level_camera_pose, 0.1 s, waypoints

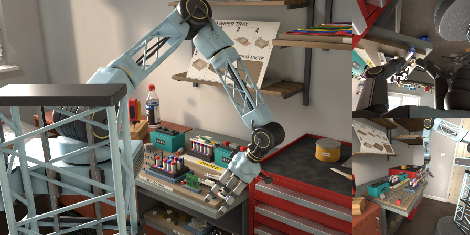R 157 703 1330, -42 83 35, -52 10 -85, 24, tips 0 -25 175, 30 125 157, 0 22 177, -30 121 160. Base. Camera 1633, -1 31 95, 100 4 0
R539676582458583535448510415024t500500500i500500500m500500500r500500500 B500500500

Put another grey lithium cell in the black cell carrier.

R540679582459575552422501438028t500498500m500503501r500503497
